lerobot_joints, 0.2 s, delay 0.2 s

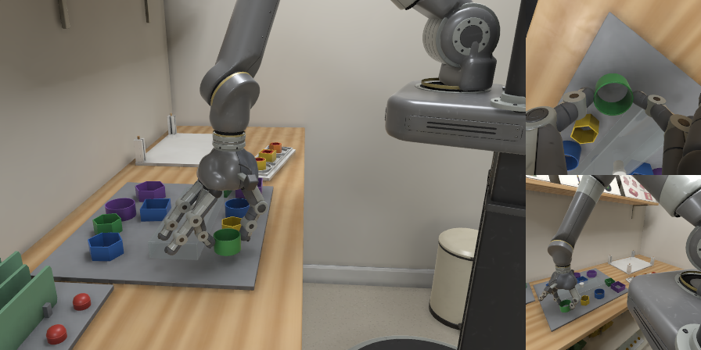R joints -24 45 26 115 -52 30 22, 403 359 68, 4 4 -100, 60 80 6, 49, tips 0 -38 176, 30 117 163, 0 35 178, -30 116 164. Torso joints 841. Camera -11 1010 472, 43 -83 -35, -89 -46 -1
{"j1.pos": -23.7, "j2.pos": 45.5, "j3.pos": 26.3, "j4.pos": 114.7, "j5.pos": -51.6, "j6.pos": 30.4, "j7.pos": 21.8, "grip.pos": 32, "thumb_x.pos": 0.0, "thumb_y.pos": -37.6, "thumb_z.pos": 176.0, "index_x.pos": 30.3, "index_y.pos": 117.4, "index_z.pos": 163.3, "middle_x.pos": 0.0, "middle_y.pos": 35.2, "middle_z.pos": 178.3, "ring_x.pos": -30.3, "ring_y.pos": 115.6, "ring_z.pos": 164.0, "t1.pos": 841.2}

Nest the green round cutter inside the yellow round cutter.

{"j1.pos": -13.6, "j2.pos": 38.9, "j3.pos": 29.2, "j4.pos": 119.8, "j5.pos": -48.3, "j6.pos": 32.0, "j7.pos": 13.8, "grip.pos": 23, "thumb_x.pos": 0.0, "thumb_y.pos": -33.8, "thumb_z.pos": 175.2, "index_x.pos": 30.3, "index_y.pos": 109.3, "index_z.pos": 168.4, "middle_x.pos": 0.0, "middle_y.pos": 28.9, "middle_z.pos": 177.2, "ring_x.pos": -30.3, "ring_y.pos": 108.7, "ring_z.pos": 168.4, "t1.pos": 841.1}
